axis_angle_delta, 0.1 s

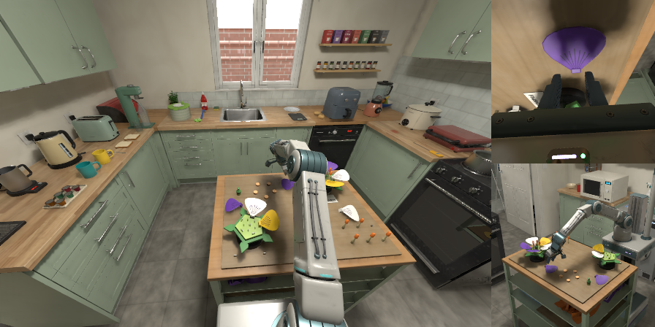R 721 -161 85, 0 -43 -90, 100 0 0, 34. Base. Camera 12 144 707, 81 -5 -59, -6 -100 0

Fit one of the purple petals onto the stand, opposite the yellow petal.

position: 0.4 -0.2 -0.3; rotation: -0.10 -0.96 0.26 0.4
